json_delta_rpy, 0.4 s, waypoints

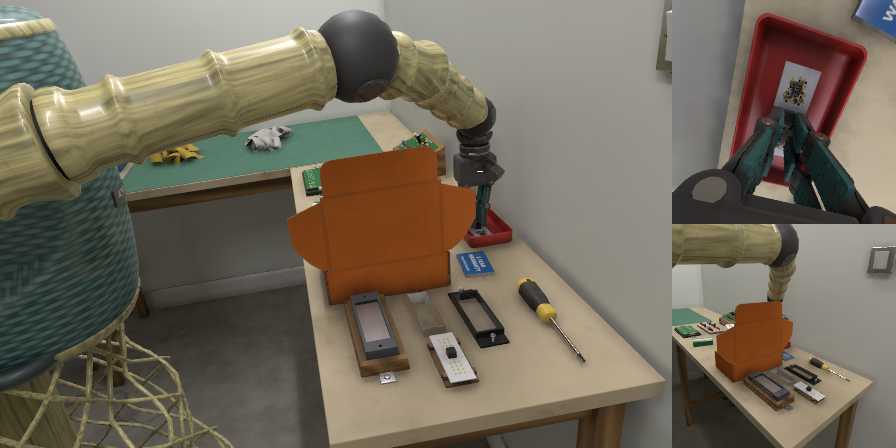R 870 222 29, 0 1 -100, -100 3 0, 12. Camera 456 -809 549, 9 90 -42, 98 -15 -12

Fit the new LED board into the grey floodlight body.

{"arm": {"position": {"x": 0.2, "y": -0.2, "z": -1.0}, "grip": 0.25}}
